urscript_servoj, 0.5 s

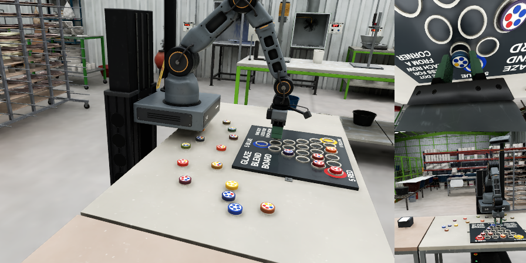R joints -2 37 118 0 24 3, 451 15 56, 0 0 -100, -2 -100 0, 36. Torso joints 544. Base. Camera 462 -1137 464, -26 90 -35, 96 29 4
servoj([-0.0378, 0.6512, 2.0628, 0.0019, 0.4240, 0.0547])
rq_move(156)
set_torso([0.544])
set_base([0.000, 0.000, 0.0000])

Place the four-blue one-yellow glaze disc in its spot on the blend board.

servoj([-0.0365, 0.7090, 2.0482, 0.0015, 0.3804, 0.0539])
rq_move(186)
set_base([0.000, 0.000, 0.0001])
